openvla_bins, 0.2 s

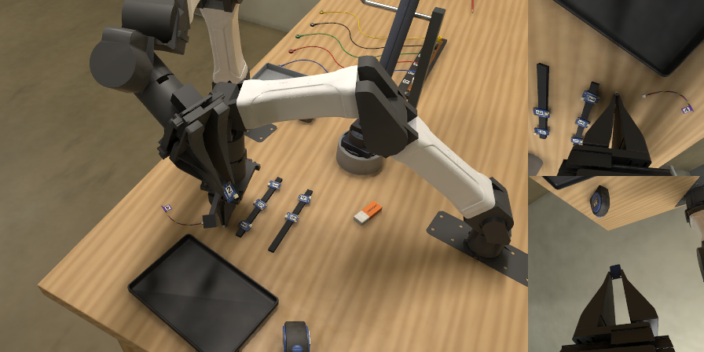R -57 10 661, 66 74 -9, 67 -55 50, 17. L -75 86 923, 1 67 74, -95 -23 22, 4. Camera 1544, 0 -68 -73

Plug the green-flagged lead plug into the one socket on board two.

128 128 128 128 128 128 44 129 126 126 129 124 128 0
